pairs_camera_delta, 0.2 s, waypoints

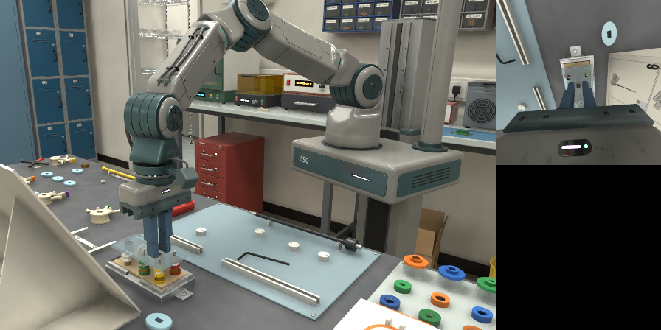R -151 139 680, -2 96 27, -64 20 -74, 15. Camera 385, 2 -96 -27

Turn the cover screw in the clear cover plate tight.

position x=-1 y=+1 z=+0 rotation rx=+0.4 ry=-25.3 rz=-7.0
